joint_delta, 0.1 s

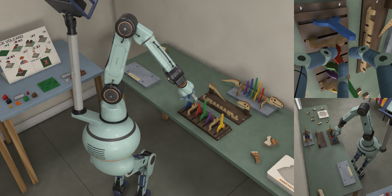R joints 69 6 134 67 27 -68, 202 -374 110, 39 -27 -88, 45 -78 44, 22, tips 0 -19 147, 17 9 146, -17 9 146. Torso joints 198. Base. Camera -1140 -833 1282, 67 38 -64, 45 -89 -5

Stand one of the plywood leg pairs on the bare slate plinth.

R494534513595484406501t500500500i500500500m500500500 B500500500
